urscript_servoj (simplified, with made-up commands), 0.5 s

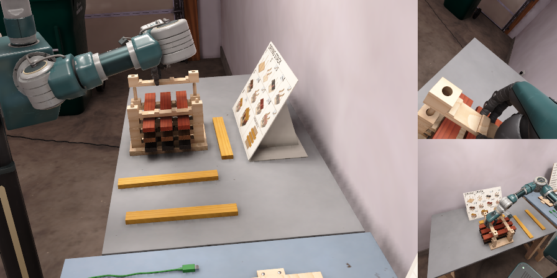R joints 105 20 -103 104 88 -42 21, 474 150 195, 1 2 -100, 39 92 2, 22, tips 14 29 123, 23 66 125, 5 66 125, -10 43 56, -22 41 51. Torso joints 666. Base. Camera -91 -1406 796, 39 80 -46, 89 -46 -5
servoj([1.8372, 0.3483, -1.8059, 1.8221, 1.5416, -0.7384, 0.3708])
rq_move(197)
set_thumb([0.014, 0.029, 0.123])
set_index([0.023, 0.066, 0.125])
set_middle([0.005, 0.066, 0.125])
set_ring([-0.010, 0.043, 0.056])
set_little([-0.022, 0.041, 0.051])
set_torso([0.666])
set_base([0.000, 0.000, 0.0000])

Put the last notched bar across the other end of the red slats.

servoj([1.7894, 0.3436, -1.8409, 1.8319, 1.4384, -0.6987, 0.4318])
rq_move(236)
set_thumb([0.017, 0.061, 0.110])
set_index([0.021, 0.050, 0.120])
set_middle([0.005, 0.051, 0.118])
set_little([-0.021, 0.042, 0.052])
set_base([0.000, 0.000, -0.0001])
